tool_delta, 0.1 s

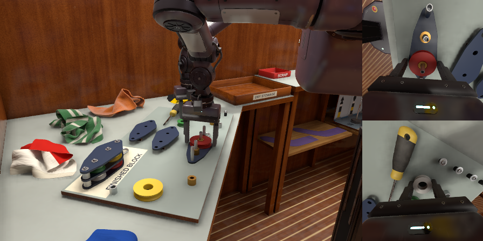R 31 387 1028, 0 100 0, 97 0 24, 47. L 64 381 784, 0 100 0, -96 0 29, 79. Base. Camera 416, 0 37 93, 100 0 0

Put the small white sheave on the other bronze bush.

R499500476501501501489 L502500475 B500500500
